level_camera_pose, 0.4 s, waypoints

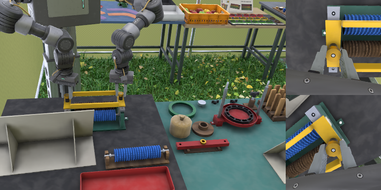R -308 796 1194, 0 100 0, -98 0 20, 27. L -52 795 1239, 0 100 0, -100 0 4, 27. Base. Camera 957, 4 54 84, 100 -7 0
R423699549500600500402500520027 L487699560500600500400500504027 B500500500

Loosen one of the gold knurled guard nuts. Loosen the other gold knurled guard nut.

R423699549501600501422501437000 L487699560500600500433500426000
